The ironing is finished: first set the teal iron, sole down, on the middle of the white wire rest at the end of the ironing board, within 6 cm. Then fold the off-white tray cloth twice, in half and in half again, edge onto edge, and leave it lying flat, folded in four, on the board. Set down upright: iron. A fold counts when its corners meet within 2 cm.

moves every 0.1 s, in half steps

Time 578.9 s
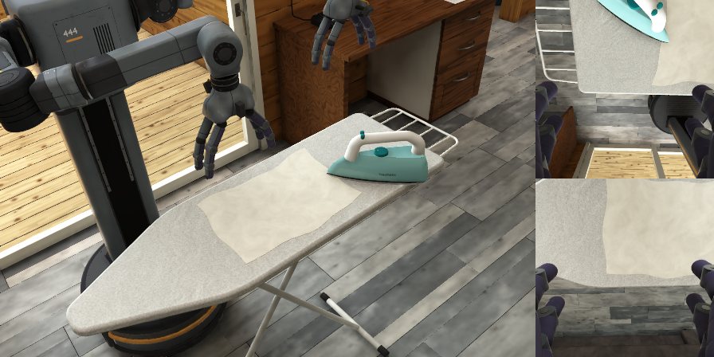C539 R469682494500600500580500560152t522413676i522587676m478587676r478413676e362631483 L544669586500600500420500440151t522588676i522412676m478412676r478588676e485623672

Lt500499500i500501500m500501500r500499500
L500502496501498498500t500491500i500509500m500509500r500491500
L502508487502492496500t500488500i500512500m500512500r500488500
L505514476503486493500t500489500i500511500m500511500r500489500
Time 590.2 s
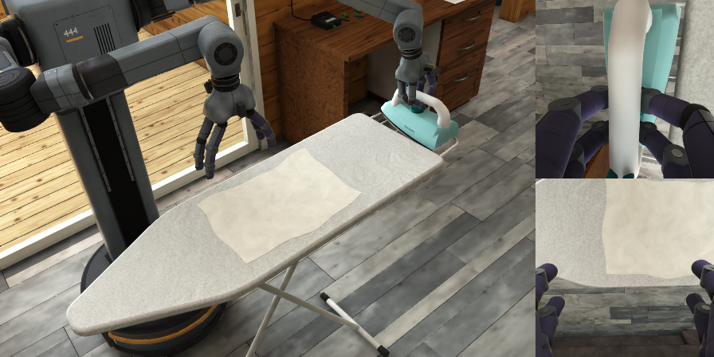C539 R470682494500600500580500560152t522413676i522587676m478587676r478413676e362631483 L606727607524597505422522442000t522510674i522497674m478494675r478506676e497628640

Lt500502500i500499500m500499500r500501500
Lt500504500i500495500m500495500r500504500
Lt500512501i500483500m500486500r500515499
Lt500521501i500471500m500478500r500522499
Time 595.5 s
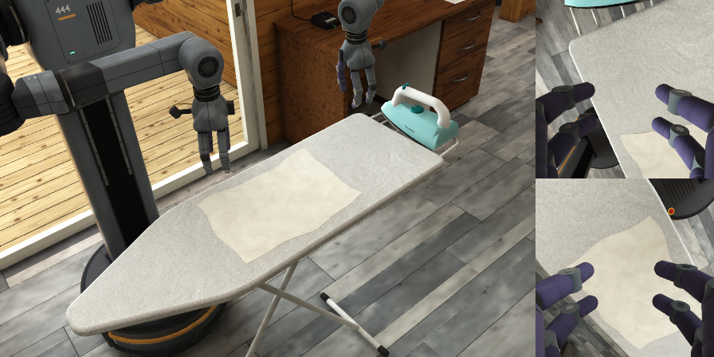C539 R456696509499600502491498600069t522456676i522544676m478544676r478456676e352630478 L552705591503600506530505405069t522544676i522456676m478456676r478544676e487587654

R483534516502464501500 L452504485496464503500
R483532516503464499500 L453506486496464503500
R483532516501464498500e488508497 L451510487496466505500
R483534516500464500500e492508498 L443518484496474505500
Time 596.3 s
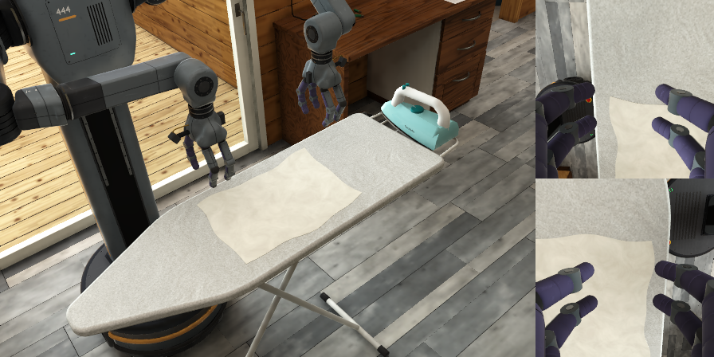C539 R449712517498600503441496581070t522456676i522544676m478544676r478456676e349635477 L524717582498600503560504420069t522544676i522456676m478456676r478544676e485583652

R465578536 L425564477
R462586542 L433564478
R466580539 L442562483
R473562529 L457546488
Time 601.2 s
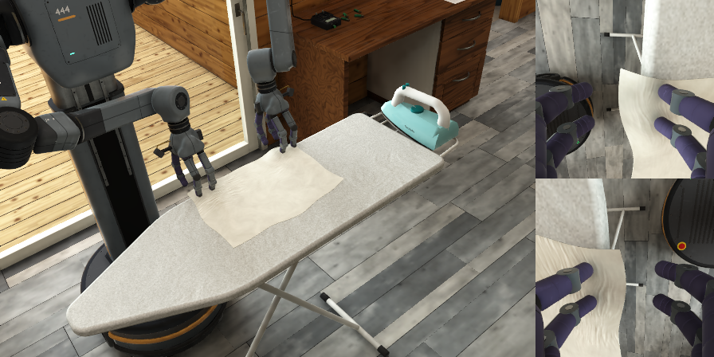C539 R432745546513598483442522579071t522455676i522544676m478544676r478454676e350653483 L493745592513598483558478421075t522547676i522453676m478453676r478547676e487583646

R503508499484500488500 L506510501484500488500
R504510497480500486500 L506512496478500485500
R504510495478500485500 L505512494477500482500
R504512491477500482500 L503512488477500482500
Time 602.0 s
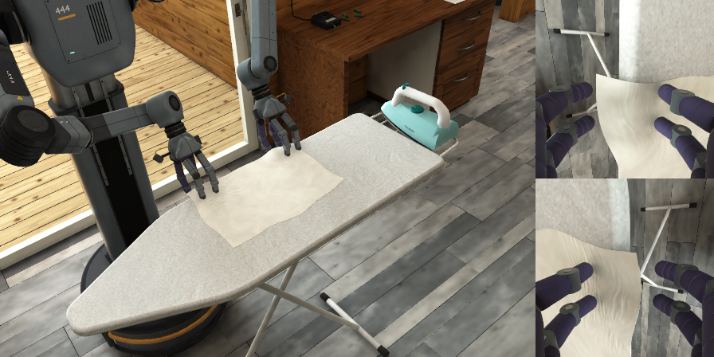C539 R435749542531585457450553568071t522455676i522544676m478544676r478454676e355656487 L497749587531585457551447432075t522547676i522453676m478453676r478547676e483604674

R516504477495500496500 L518502476495500496500
R513500482t500505500i500495500m500495500r500505499e505490498 L514500480497500496500t500495500i500505500m500505500r500495500
R504498491498500499500
R497498501t500505500i500495500m500495500r500505500 L499496502t500495500i500505500m500505500r500495500
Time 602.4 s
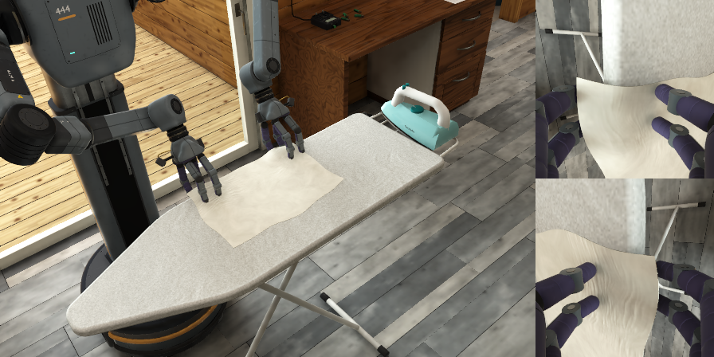C539 R438749538533583455451556567063t522459676i522541676m478541676r478458676e356655487 L500750583533583455550445433067t522543676i522457676m478457676r478544676e483608674

R497496505t500505500i500495500m500495500r500505500 L496496505t500495500i500505500m500505500r500495500
R496496505t500505500i500495500m500495500r500505500 L496496505t500495500i500505500m500505500r500495500
R496496505t500505500i500495500m500495500r500505500 L496496505t500495500i500505500m500505500r500495500
R496496503t500505500i500495500m500495500r500505500 L497496505t500495500i500505500m500505500r500495500
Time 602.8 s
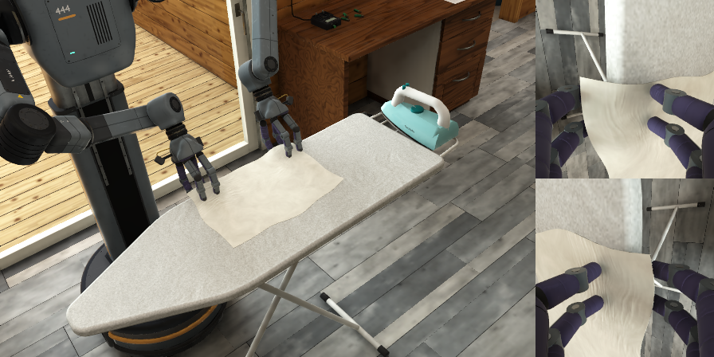C539 R437748539533583455451556567051t522465676i522535676m478535676r478464676e356655487 L499749584533583455549444433055t522537676i522462676m478462676r478538676e483606674

R497496505t500505500i500495500m500495500r500505500 L497496505t500495500i500505500m500505500r500495500e494500508
R497496505t500505500i500495500m500495500r500505500 L496496505t500495500i500506500m500505500r500494500
R497496505t500505500i500495500m500495500r500505500 L496496503498500499500t500495500i500506500m500505500r500494500
R496498503t500505500i500495500m500495500r500505500 L497496505t500495500i500506500m500505500r500494500
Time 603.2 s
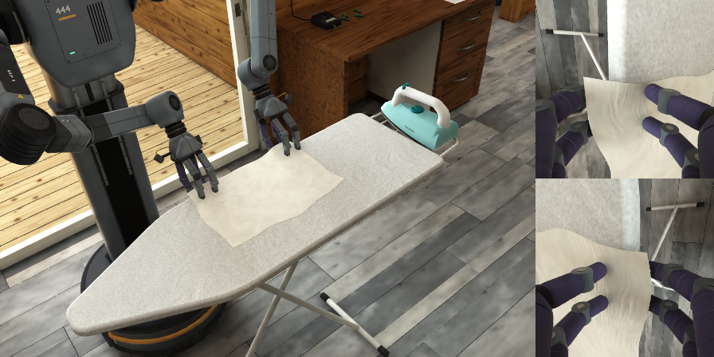C539 R436748540533583455451556567040t522471676i522530676m478530676r478469676e356655487 L498748585533583455549444433044t522531676i522468676m478468676r478532676e482606676

R496498503t500505500i500495500m500495500r500505500 L496496505t500495500i500506500m500505500r500494500
R496496505t500505500i500495500m500495500r500505500 L496496503t500495500i500506500m500505500r500494500e495500506
R496496505t500505500i500495500m500495500r500505500 L496496503t500495500i500506500m500505500r500494500e494502508
R498496504t500505500i500495500m500495500r500505500 L496496505t500495500i500506500m500505500r500494500e496500505
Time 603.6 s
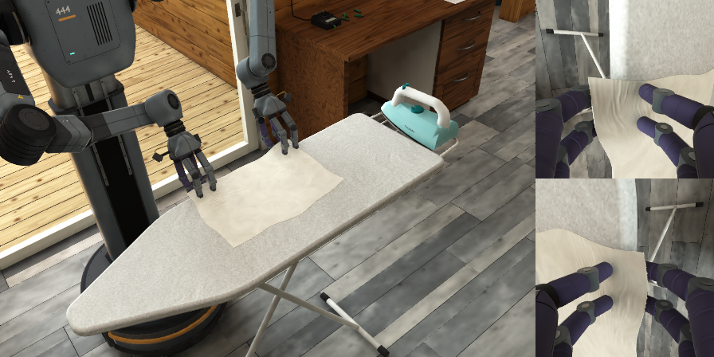C539 R435747541533583455451556567028t522477676i522524676m478524676r478475676e356655487 L497747586533583455549444434030t522525676i522475676m478474676r478525676e481605677

R498496504t500505500i500495500m500495500r500505500 L497496507t500495500i500506500m500505500r500494500e496496505
R496496505t500505500i500495500m500495500r500505500 L498496504t500495500i500506500m500505500r500494500e497494507
Rt500505500i500495500m500495500r500505500 L496496503t500495500i500506500m500505500r500494500e496500503
R496498503t500505500i500495500m500495500r500505500 L496496503t500495500i500506500m500505500r500494500e496498505
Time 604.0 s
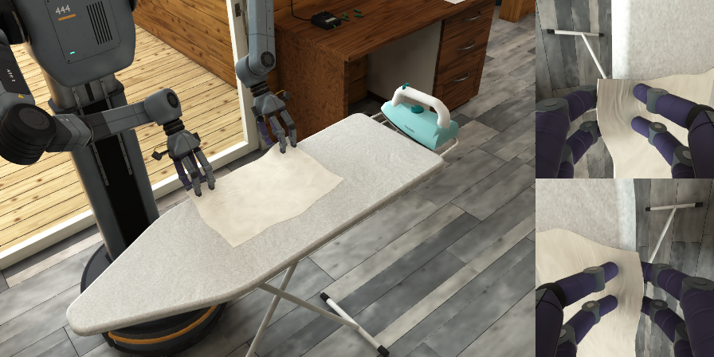C539 R435746541533583455451556567014t522485676i522517676m478517676r478482676e356655487 L497746587533583455549444433015t522518676i522483676m478480676r478517676e480604678

R496496505t500505500i500495500m500495500r500505500 L497496505t500495500i500506500m500505500r500494500e495496506
R497494505t500505500i500495500m500495500r500505500 L496496505t500495500i500506500m500506500r500494500e496498503
R497496505t500505500i500495500m500495500r500505500 L496496505t500495500i500506500m500506500r500494500e496496505
R497498505t500505500i500495500m500495500r500505500 L496496505t500495500i500506500m500506500r500494500e495496506
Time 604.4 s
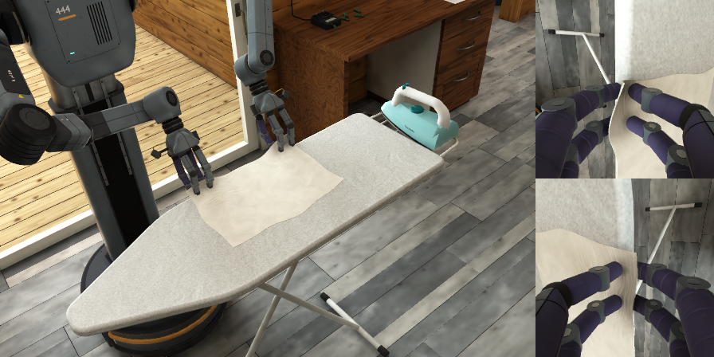C539 R434745542533583455451556567004t522489677i522513676m478512676r478488676e356655487 L496745588533583455549444433004t522512676i522489677m478487676r478511677e479603679

R496496505t500506500i500494500m500495500r500505500 L496496503t500495500i500507499m500506500r500493499e496498503
Rt500504499i500493499m500495500r500505500 L496498505t500494500i500508499m500506500r500493499e497500501
Rt500502499i500492499m500494500r500506500 Lt500493499i500509498m500506499r500492498e498498504
Ri500492499m500493499r500507499 Lt500498499i500505498m500508499r500496498
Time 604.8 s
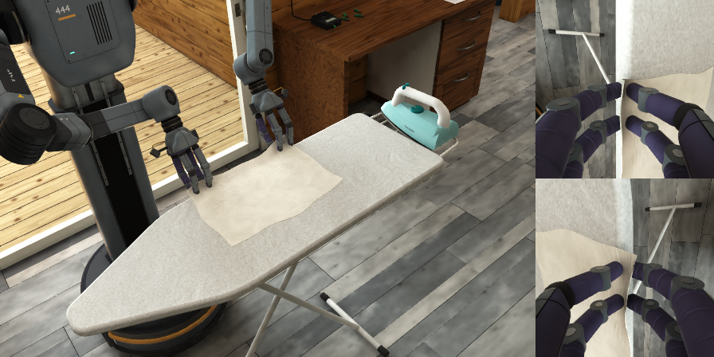C539 R434745543533583455451556567001t522489678i522509677m478509678r478490678e356655487 L495745588533583455549444434001t522510678i522490679m478490677r478510678e478603680

Ri500492499m500492499r500505499 Lt500493497i500510495m500507497r500491496
R501496498t500515494i500484492m500483492r500517492 L501496498t500481491i500527486m500524488r500474487
R503482493t500526487i500469481m500467481r500534481 L505480494t500471484i500542474m500537476r500459475
R507470490t500536479i500457468m500455467r500547467 L507468490t500466479i500549466m500544469r500452467
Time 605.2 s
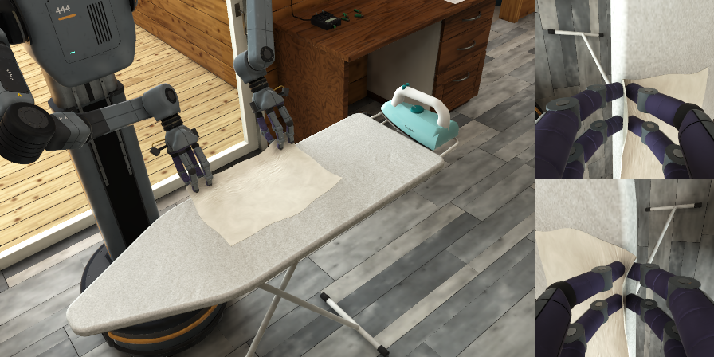C539 R434742542533583455451556567000t522492677i522505676m478507677r478490677e356654487 L496742588534583455549444433000t522509677i522490678m478491677r478510678e478601680

R507464490i500458470 L507466490
R504472491 L503472493
R503486495m500456469r500545469 L502484496
L501496498
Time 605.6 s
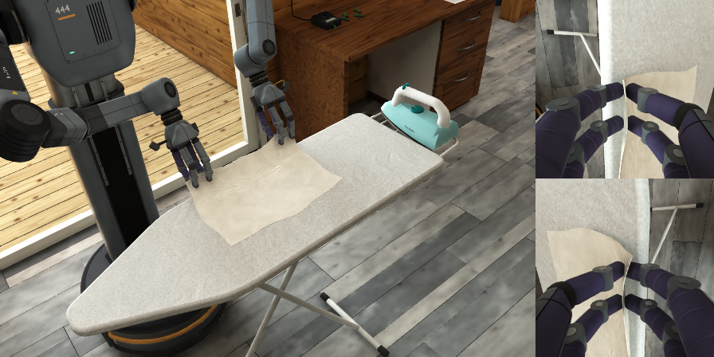C539 R435737541533583455451556567000t522493676i522506676m478507677r478491677e355651485 L497737586533583455549444433000t522509677i522490678m478491677r478510678e477597680

Rt500532480
hold
hold
hold
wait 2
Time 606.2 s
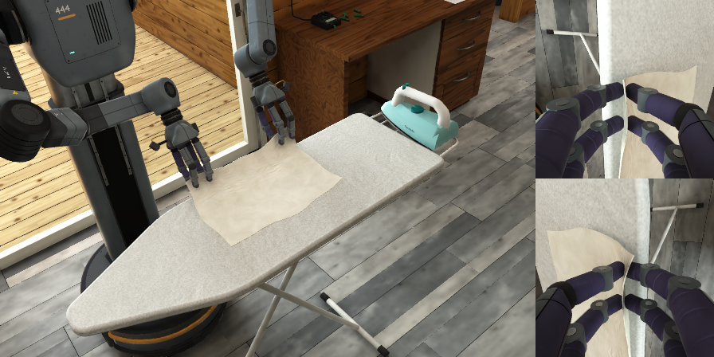C539 R435737541533583455451556567000t522493676i522506676m478507677r478491677e355651485 L497737586533583455549444433000t522509677i522490678m478491677r478510678e477597680

Le494508513
Le490512520
Le489516517
Le490516515
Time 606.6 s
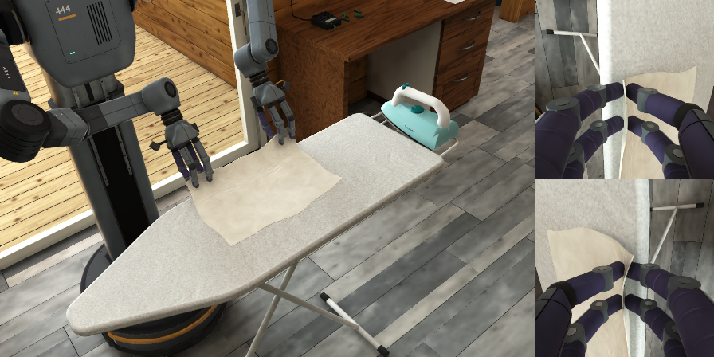C539 R435738541533583455451556567000t522493676i522506676m478507677r478491677e355651485 L497737586533583455549444433000t522509677i522490678m478491677r478510678e475599683

Le493510514
Le493510514
Le491514514
Le490514515
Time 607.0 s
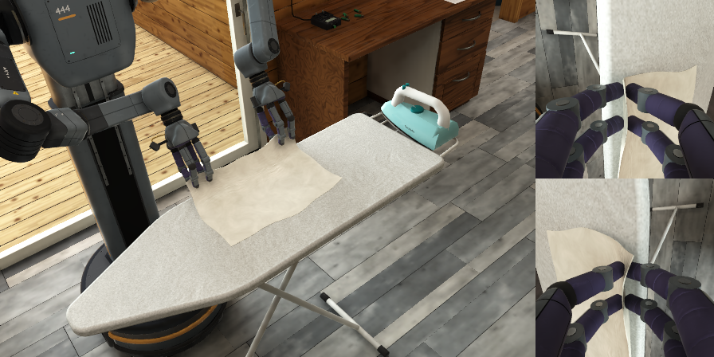C539 R435738541533583455451556567000t522493676i522506676m478507677r478491677e355651485 L497737586533583455549444433000t522509677i522490678m478491677r478510678e473602686

Le491512514
Le491512514
Le489516513
Le489516513
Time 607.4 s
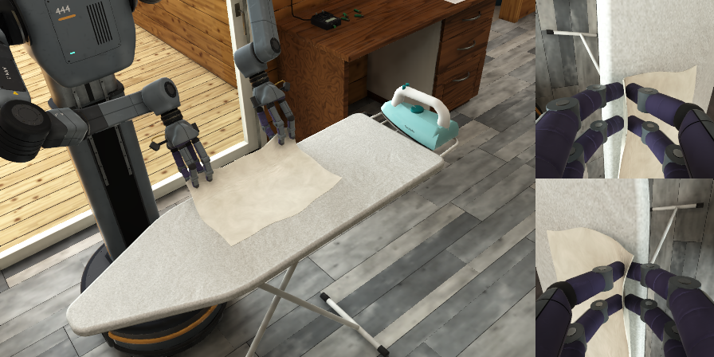C539 R435738541533583455451556567000t522493676i522506676m478507677r478491677e355651485 L497737586533583455549444433000t522509677i522490678m478491677r478510678e471605689

Le491510514
Le492510512
Le490516511
R500500500 Le489514513
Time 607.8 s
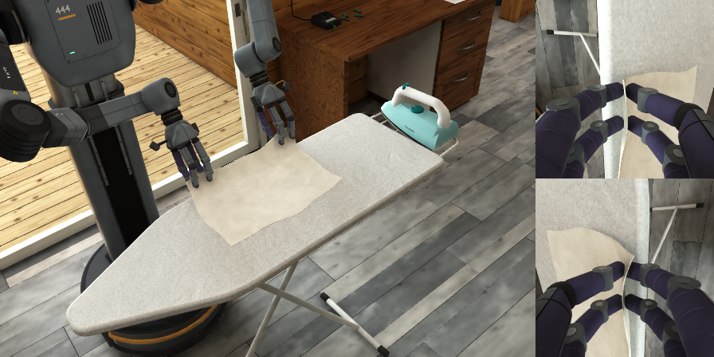C539 R435738541533583455451556567000t522493676i522506676m478507677r478491677e356651485 L497737586533583455549444433000t522509677i522490678m478491677r478510678e469608692

R501496498 L501498498e491514509
R502488496502502501500 L503490495502502501500e495502506
R503476493502504501500 L509476486503504504500e499492497
R508460488504506502500 L517458475503506504500e504478491
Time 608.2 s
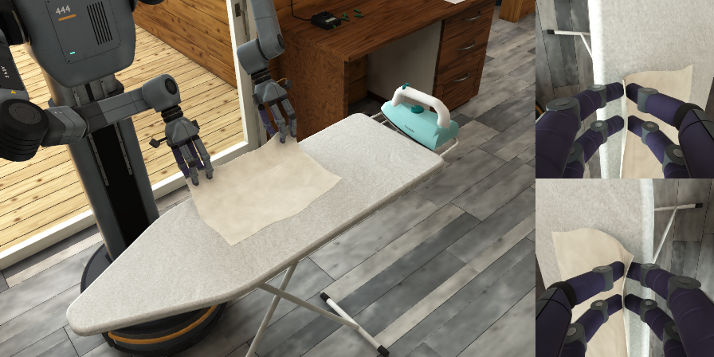C539 R436734540532584455452555568000t522493676i522506676m478507677r478491677e355650484 L499734584532584456549446432000t522509677i522490678m478491677r478510678e468608693

R511446483505508504500 L522446464505508503500
R512432479506512505500 L528434456507512503500
R511424481507516503500 L532426449506514505500
R510422485507518503500 L534422443505518504500
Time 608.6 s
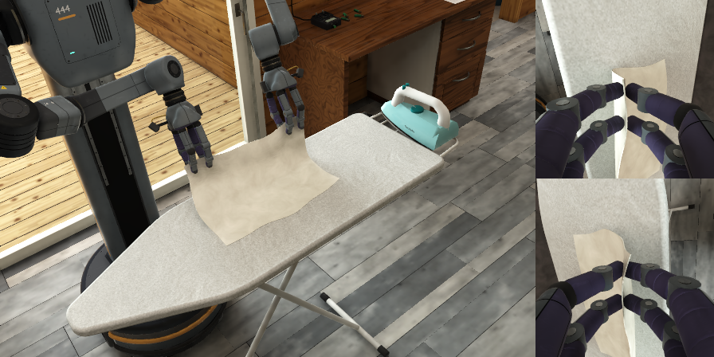C539 R438718536525587457457550575000t523493676i522506676m478507677r478491677e354645482 L505718574525587457544451425000t522509677i522490678m478491677r478510677e469605691

R508426488505520504500 L531424440505520504500t500467480
R507428495505524504500e518484504 L532426438505524503500r500453468
R506428501505526503500e527462504 L531430435504526502500
R505430504504530502500e536434504 L529432432504528502500
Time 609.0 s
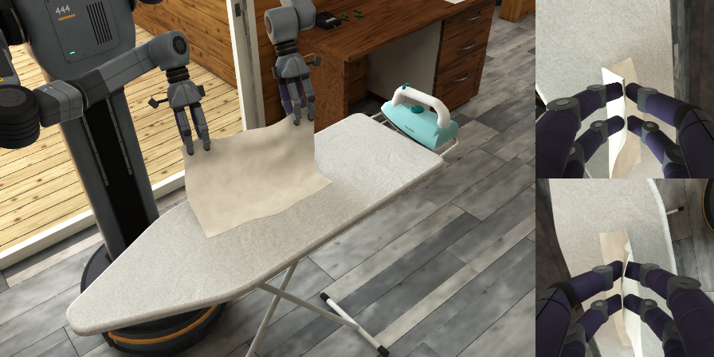C539 R439704535517589457468546583000t523493676i522505676m478507677r478491677e357640482 L511704562516589457532454417000t522509677i522490678m478491677r478510677e474610687

R505434509504532502500e539424508 L528434429504532502500
R507438512504534502500e540426515 L525436425504534502500
R510440512505534503500e537426516 L521442424504534500500
R513448511506534501500 L521450419504534500500
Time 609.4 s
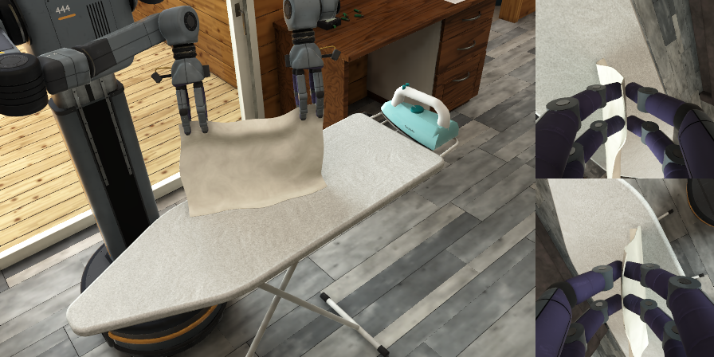C539 R441689538504590457493543590000t523493676i522506676m478506677r478491677e365623485 L517689544503591458507458410000t523508677i522490678m478491677r478510677e484621675

R516456508506536501500 L520456417505534498500
R523458502509536500500e522434519 L520458412505534498500e543548392
R528464498509534500500e519412520 L519464409508532497500e538540381
R533464496510534498500e516438521 L518466409508532497500e530530374
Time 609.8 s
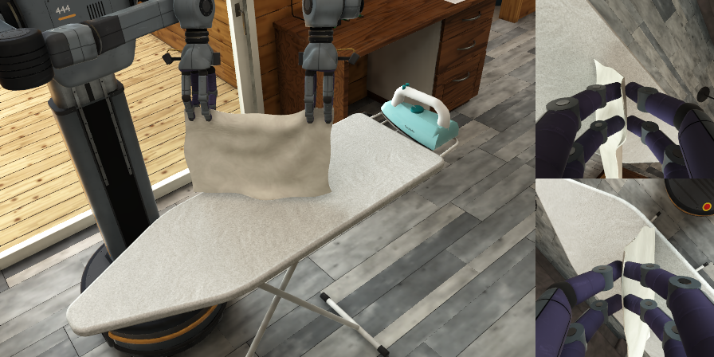C539 R446680539493593463517537591000t523493676i522506676m478506677r478491677e370611489 L521680524493593464483463409000t523508677i522490678m478491677r478509677e494633652

R534470499510534498500e515456520 L512470410508534497500e521518375
R534472499508534497500e515456523 L509472413507534495500
R535478501508534497500e516458526 L502478419507532495500
R533482509506534496500e518468527 L494482426507532495500
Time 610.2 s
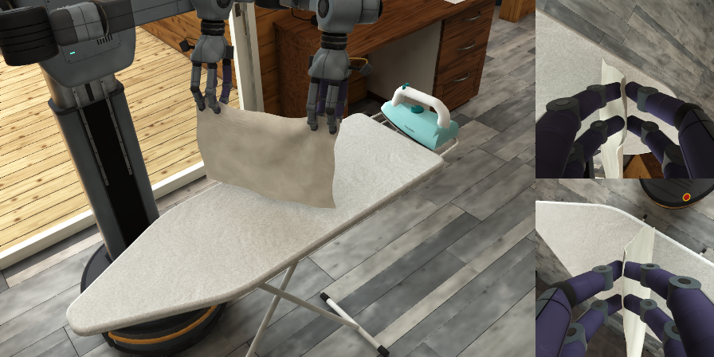C539 R454675539486595472541531586000t523493676i522506676m478506676r478491677e374602495 L522675506486595472459469414000t524508677i522490678m478491677r478509677e497635625

R531486515504534495500e521484526 L488486434504534495500
R529490518504534495500e523498522 L481490442502534496500e492482425
R530492521504534497500e524506523 L477492447502534496500
R532494522504534497500e525506526 L472492453503534495500
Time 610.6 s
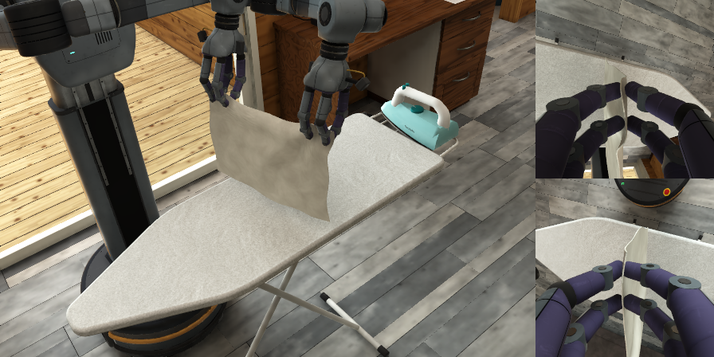C539 R460673544481596479563528572000t523493676i522506676m478506676r478491677e379600500 L518673493481596480437472428000t524508676i522490678m478491677r478509677e495631606

R530496521504534497500 L469496458500532496500
R523498516502528496500 L474498467499526497500
R518498513501520498500 L478498476501520498500
R513498511501514498500 L485498486501514498500
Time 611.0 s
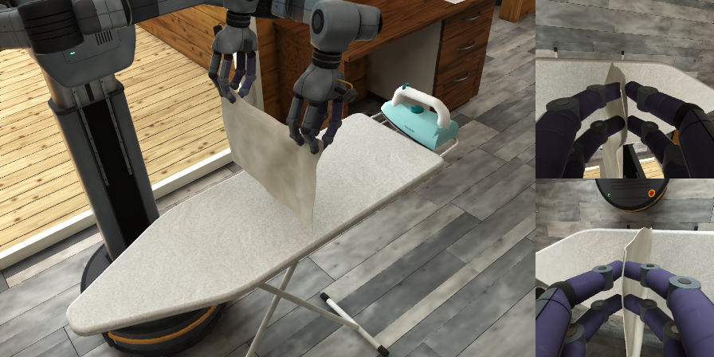C539 R465672547479596484576526559000t523493676i522506676m478506676r478491677e384602505 L512672486479597484424474441000t524508676i522490678m478491677r478509677e492630596

R508498506501508498500r500545469 L490498493501508498500
R502500501500504500500 L495500497
R500500500
L500500500
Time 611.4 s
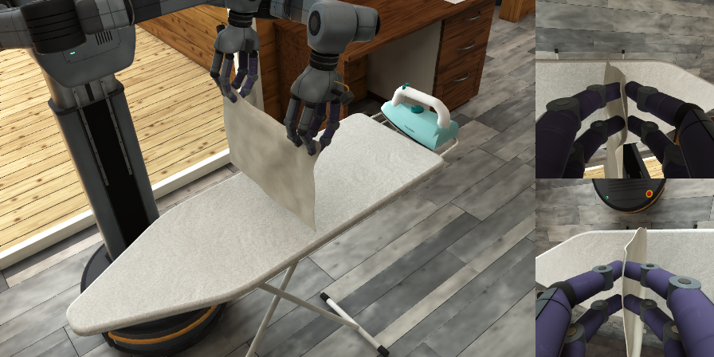C539 R466672548479596485578526557000t523493676i522506676m478506676r478491677e385602506 L512672486480597485422475442000t524508676i522490678m478491677r478509677e491630594

hold
hold
hold
L498498499499502502500
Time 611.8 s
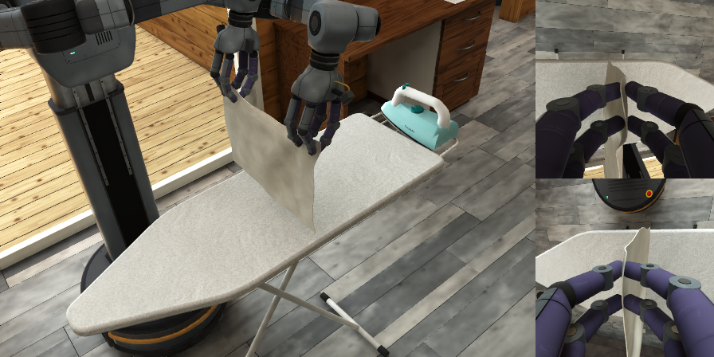C539 R466672548479597485578526557000t523493676i522506676m478506676r478491677e385602506 L512672486480597485422475442000t524508676i522490678m478491677r478509677e491630594

hold
L500500500500500500500
hold
hold
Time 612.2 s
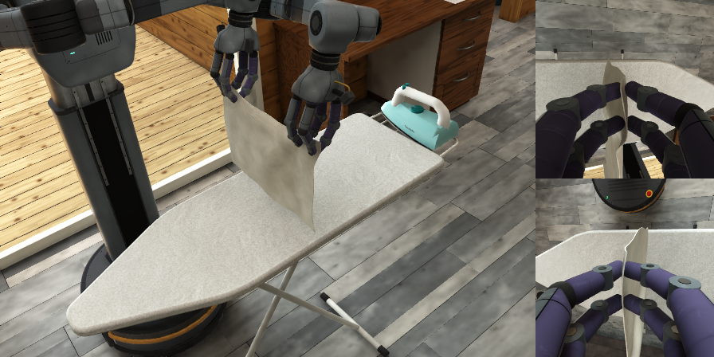C539 R466672548479597485578526557000t523493676i522506676m478506676r478491677e385602506 L512672486479597485422474442000t524508676i522490678m478491677r478509677e491630594

hold
hold
hold
hold
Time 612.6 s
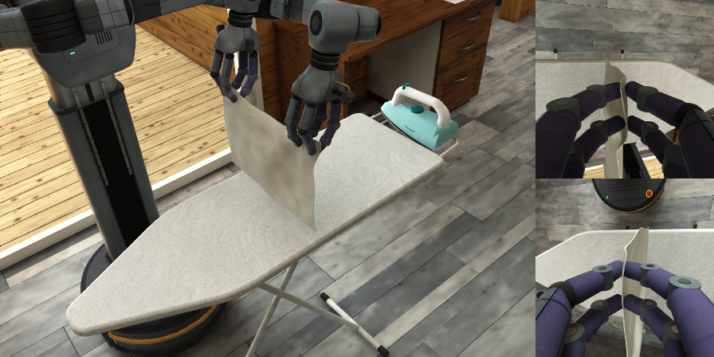C539 R466672548479597485578526557000t523493676i522506676m478506676r478491677e385602506 L512672486479597485422474442000t524508676i522490678m478491677r478509677e491630594

R491506496 L492508494
R479516488 L482516487
R467530477 L467528477
R458538468e465506458 L458538468
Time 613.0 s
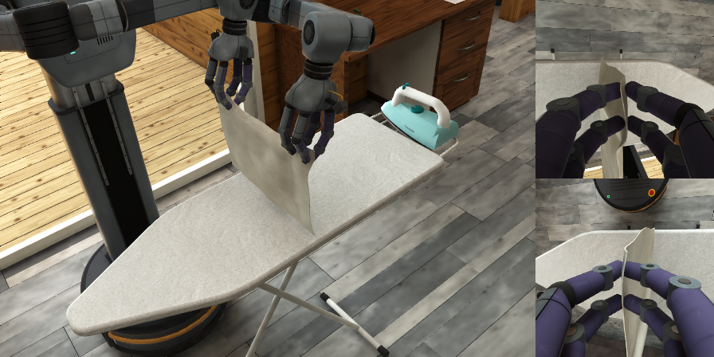C539 R461677544479597484578526557000t523493676i522506676m478506676r478491677e382603502 L507677482479597485422474442000t524508676i522490678m478491677r478509677e490631593

R451544463e461506457 L451546463
R449546462e458506458 L449546462
R449546464 L449546464
R450544465 L449544464
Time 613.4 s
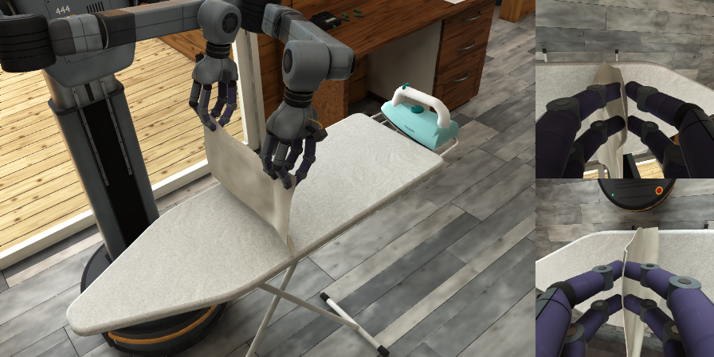C539 R450687536479597485578526558000t523493676i522506676m478506676r478491677e373605493 L496687474479597485422474442000t524508676i522490678m478491677r478509677e487635588

R450546465 L450546465
R450548465 L450548465
R449550467 L451550468
R450552469 L453552468
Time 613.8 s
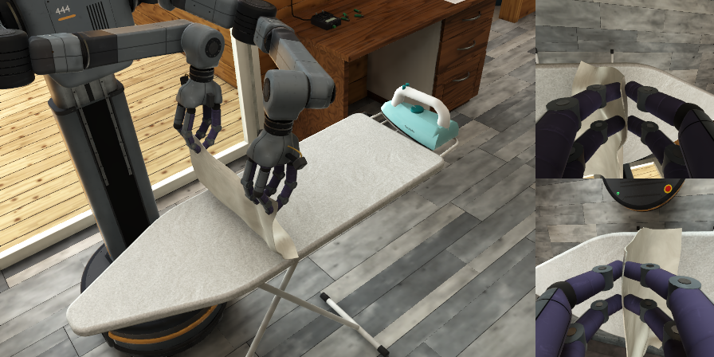C539 R439698528479597485578526558000t523493676i522506676m478506676r478491677e363609485 L485699466479597485422474442000t524508676i522490678m478491677r478509677e483640582

R453554473e463514475 L454554471
R455556474e466510479 L453554473
R453556473 L455556474
R453554473 L455554474
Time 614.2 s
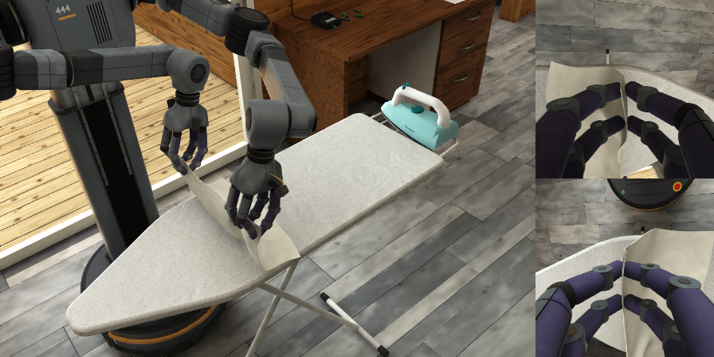C539 R429711522479597485578526558000t523493676i522506676m478506676r478491677e355612480 L475711460479597485422474442000t524508676i522490678m478491677r478509677e478644576

R457558479 L457558479
R466560488 L467562486
R497556512 L497556510
R529550536e546526520 L529550536
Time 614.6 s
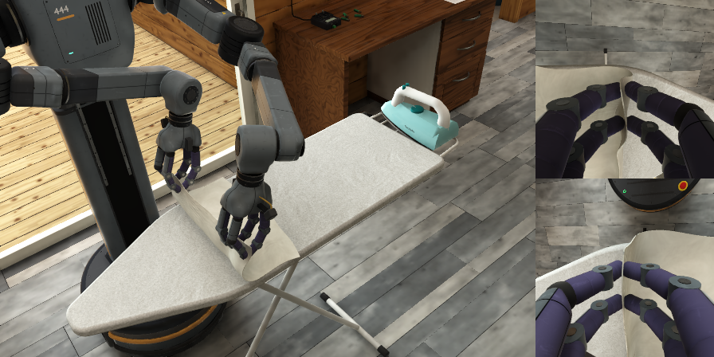C539 R425724521479597485578526558000t523493676i522506676m478506676r478491677e353618478 L470724459479597485422475442000t524508676i522490678m478491677r478509677e474649574

R546544547e559526529 L549544550
R550542549 L552542549
R545540544 L546540542
R538540536 L536540535
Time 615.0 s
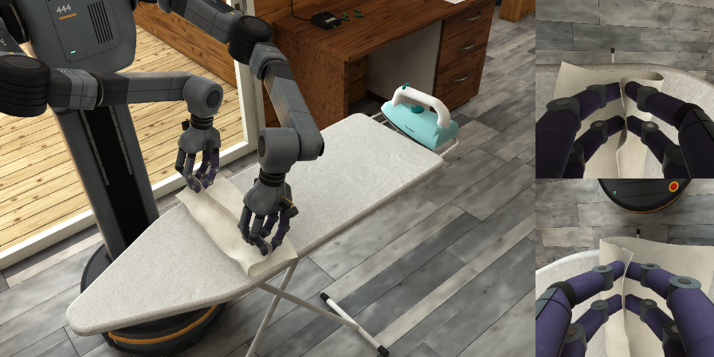C539 R435733532478596485577527557000t523493676i522506676m478506676r478491677e366625485 L481733470479597484423474442000t524508676i522490678m478491677r478509677e479654583

R527530526 L525530526
R520520519 L518520518
R511510510 L511508510
hold
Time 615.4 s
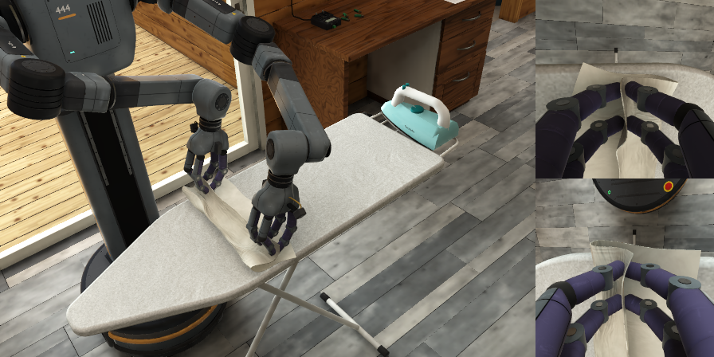C539 R439737535478596485577527557000t523493676i522506676m478506676r478491677e371629490 L485737473479597485422474442000t524508676i522490678m478491677r478509677e480655586

L498500499
hold
hold
hold
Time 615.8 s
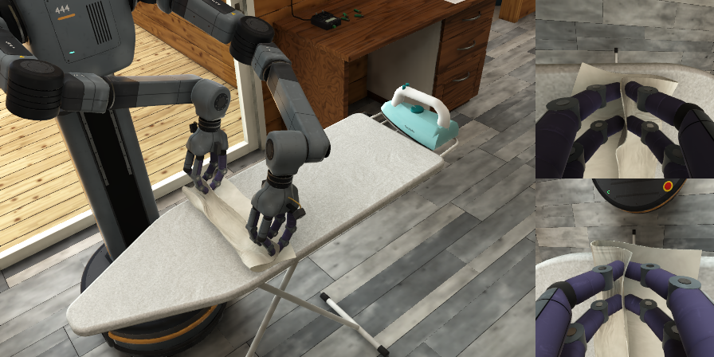C539 R439737535479597485578526558000t523493676i522506676m478506676r478491677e371629489 L484737473479597485422474442000t524508676i522490678m478491677r478509677e480655586

hold
hold
R510504507501504498500 L501504503500504500500
R520508514501506498500 L503508504500506500500
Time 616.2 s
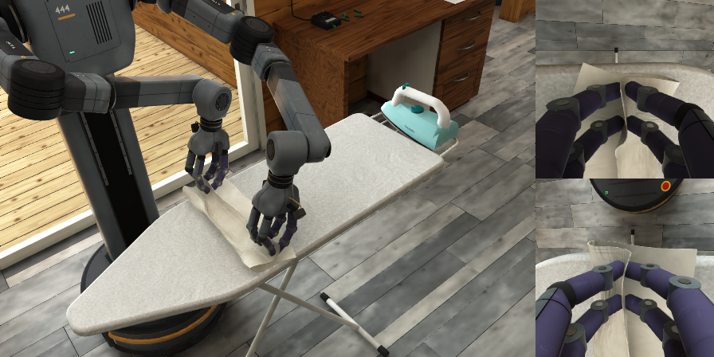C539 R440738535479597485578526557000t523493676i522506676m478506676r478491677e371629490 L485738473479597485422474443000t524508676i522490678m478491677r478509677e480655586

R524510518500508500500e524508520 L506510505500508500500
R525512521500508500500e528510525 L506510505500508500500
R524510518498508499500 L505510507500508500500
R523510518498508499500 L504510506500508500500
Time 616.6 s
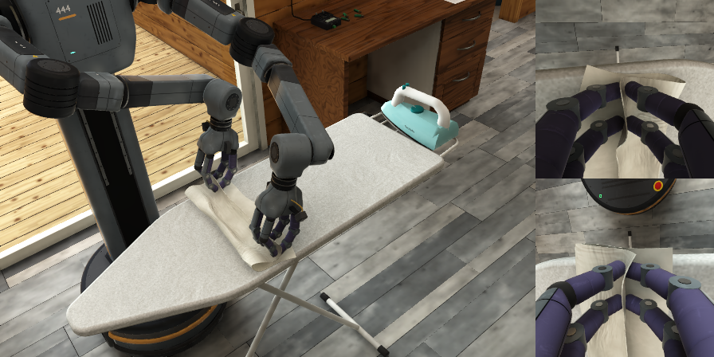C539 R446740540478597486582526552000t523493676i522506676m478506676r478491677e376632495 L486740475478597486418474449000t524508676i522490678m478491677r478509677e479656586

R523510518500508500500 L502510505500508500500
R520508514500506500500t499531481i500459471m500458470r500544470 L503508504500506500500t498468481i500548468m500543471r500454469
R514506509t499519488i500472482m500472481r500531481 L505506504t498480488i500534479m500530481r500468480
R508502506t499495497i500502496m500501495r500502495 L505504503t498504497i500504493m500501495r500498494
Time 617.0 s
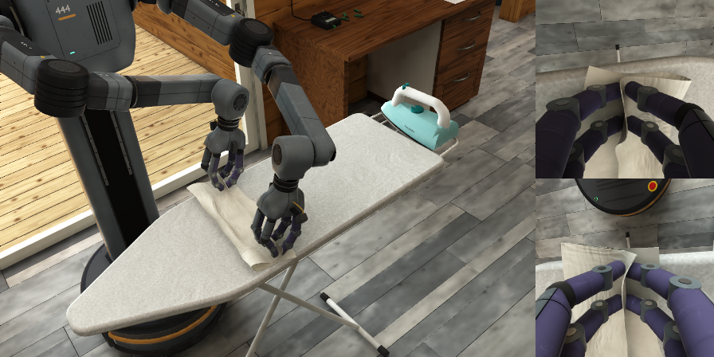C539 R450742543477596487583526549000t523492676i522506676m478507676r478491676e380635499 L487742476477597487417474451000t524509676i522490678m478491676r478510677e479657586

R505500504t499478500i500523500m500522500r500480499 L505502503t498521499i500481497m500480499r500519498
R505500503t499476501i500527501m500525501r500476500 L505498504t498524500i500476499m500476500r500523499
R505500503i500524502m500524502r500477501 L505498504t499519501i500477502m500478502r500522502
R506498505t500494500i500510500m500510500r500491500 L507498503t500506501i500490501m500490501r500510501
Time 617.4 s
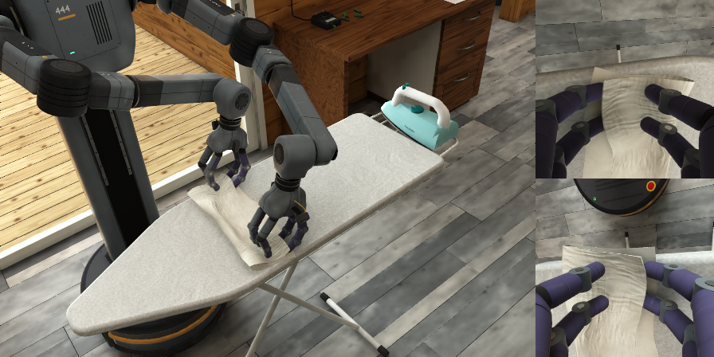C539 R451742544477596487583526549045t522468676i522531676m478531676r478468675e381635500 L488742476477597487417474451044t522533675i522469676m478469676r478531676e479657586

R508496506i500502500m500503500r500498500 L509498504i500498500m500498500r500502500
R509496504 L511496505
R509494504t500501500 L510492507
R508490506m500499500 L510488507
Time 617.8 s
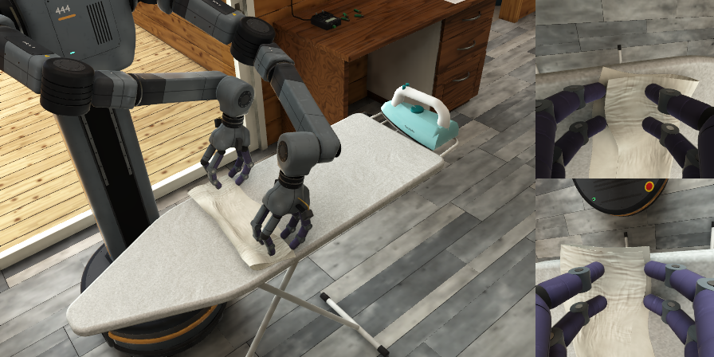C539 R453741545477596487583526549045t522468676i522532676m478532676r478468676e382635501 L490741478478597487417474451044t522532676i522468676m478468676r478532675e480656587

R510482507 L508482506
R511476505 L508476506
R509468504e505482503 L509470504
R507464503e503478499 L507464503
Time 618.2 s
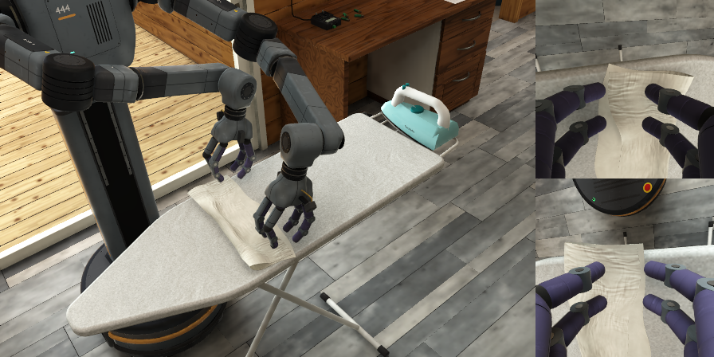C539 R455735546478597487583526549044t522469676i522532676m478532676r478468676e383633502 L492735479478597487417474451044t522532676i522468676m478468676r478532675e482654589

R505464504e503480499 L505462503
R503468504 L504468502
R502480501 L502480501
hold
